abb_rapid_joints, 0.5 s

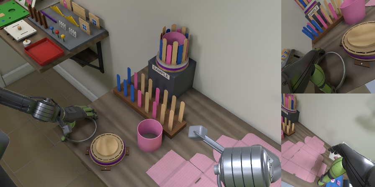R joints 91 66 -53 111 -101 99 -140, 452 -319 399, 0 0 -100, 100 0 0, 96, tips 15 -12 123, 21 106 124, 4 106 125, -13 107 122, -28 104 102. L joints 53 71 -91 116 21 -46 75, 422 306 4, 1 0 -100, -100 1 -1, 96, tips 15 33 109, 21 -127 110, 4 -127 111, -13 -128 108, -30 -122 87. Torso joints 426. Base. Camera 72 -393 1015, 48 49 -73, 71 -70 0
T_ROB_R: MoveAbsJ [91.1,66.3,-52.6,111.3,-101.4,98.5,-140.5], vmax, fine, tool0;
T_ROB_R: g_MoveTo 96.0;
T_ROB_R: Set_thumb [15.0,-12.1,123.1];
T_ROB_R: Set_index [21.1,105.6,124.2];
T_ROB_R: Set_middle [4.0,106.3,125.3];
T_ROB_R: Set_ring [-12.5,106.7,121.6];
T_ROB_R: Set_little [-28.1,104.4,102.2];
T_ROB_L: MoveAbsJ [53.4,71.0,-90.6,115.6,21.0,-46.5,75.1], vmax, fine, tool0;
T_ROB_L: g_MoveTo 96.0;
T_ROB_L: Set_thumb [15.4,33.5,109.0];
T_ROB_L: Set_index [20.8,-126.6,110.3];
T_ROB_L: Set_middle [4.0,-127.1,111.4];
T_ROB_L: Set_ring [-12.6,-127.6,107.6];
T_ROB_L: Set_little [-29.6,-121.7,87.5];
Set_torso [426.4];
Set_base [0.0,0.0,0.0];

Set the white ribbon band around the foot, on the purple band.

T_ROB_L: MoveAbsJ [53.5,71.0,-90.6,115.6,21.2,-46.5,74.9], vmax, fine, tool0;
T_ROB_L: Set_thumb [15.2,26.9,113.9];
T_ROB_L: Set_index [21.0,-113.3,119.1];
T_ROB_L: Set_middle [4.0,-118.1,117.3];
T_ROB_L: Set_ring [-12.6,-112.8,118.1];
T_ROB_L: Set_little [-28.2,-109.8,98.2];
Set_base [0.0,0.1,0.0];
